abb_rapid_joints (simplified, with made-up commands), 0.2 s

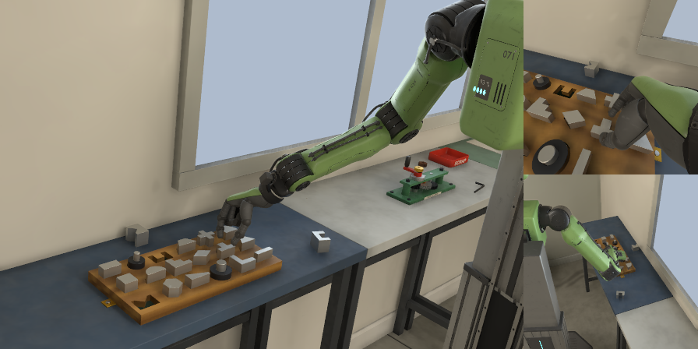R joints -23 39 94 -45 106, 378 -444 70, 39 20 -90, 31 -95 -8, 19, tips 14 24 124, 15 71 125, 7 44 63, -10 42 56. Torso joints 926. Camera 986 805 786, -44 -82 -37, -89 43 12
MoveAbsJ [-22.6,38.7,94.1,-45.1,105.6], v10, fine, tool0;
g_MoveTo 18.8;
Set_thumb [14.5,23.6,124.2];
Set_index [14.5,70.5,125.1];
Set_middle [6.5,44.4,62.6];
Set_ring [-10.0,42.1,56.0];
Set_torso [926.1];

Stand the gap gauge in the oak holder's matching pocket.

MoveAbsJ [-28.5,42.9,102.3,-53.7,111.2], v200, fine, tool0;
g_MoveTo 20.7;
Set_thumb [14.5,22.1,124.2];
Set_index [14.6,71.5,125.1];
Set_middle [6.5,43.4,68.1];
Set_ring [-10.0,40.6,61.6];
